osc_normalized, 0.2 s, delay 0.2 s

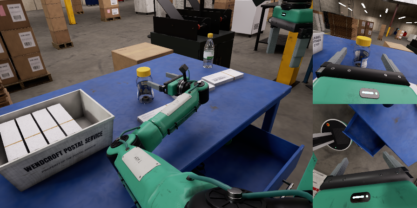R 549 24 1199, 0 1 -100, 99 11 0, 110. L 800 391 1018, 62 79 0, 79 -62 0, 110. Camera -37 312 1392, 85 10 -51, 9 -99 -5

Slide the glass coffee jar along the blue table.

[0.000, 0.000, 0.000, 0.000, 0.000, 0.000, -1.00, 0.110, 0.171, -0.106, -0.002, 0.001, 0.004, -0.95]
